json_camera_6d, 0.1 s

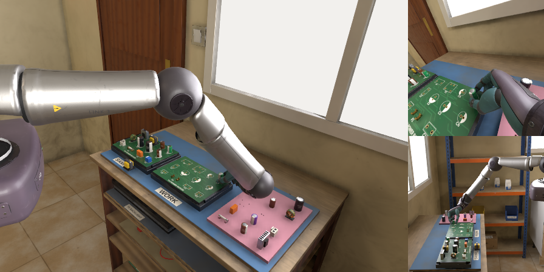R 61 144 948, -65 38 66, 52 -42 75, 6, tips 15 31 124, 15 61 126, 6 44 66, -10 42 58, -21 41 53. Camera 1407, 6 -89 -45
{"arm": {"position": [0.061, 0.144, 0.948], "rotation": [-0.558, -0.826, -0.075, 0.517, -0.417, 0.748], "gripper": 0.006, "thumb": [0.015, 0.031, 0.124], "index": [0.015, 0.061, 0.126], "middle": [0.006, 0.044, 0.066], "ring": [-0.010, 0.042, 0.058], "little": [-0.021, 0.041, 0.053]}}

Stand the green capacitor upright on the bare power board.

{"arm": {"position": [0.061, 0.145, 0.948], "rotation": [-0.558, -0.826, -0.075, 0.517, -0.417, 0.748], "gripper": 0.009, "thumb": [0.015, 0.028, 0.123], "index": [0.015, 0.064, 0.125], "middle": [0.006, 0.044, 0.065], "ring": [-0.010, 0.042, 0.058], "little": [-0.021, 0.041, 0.053]}}
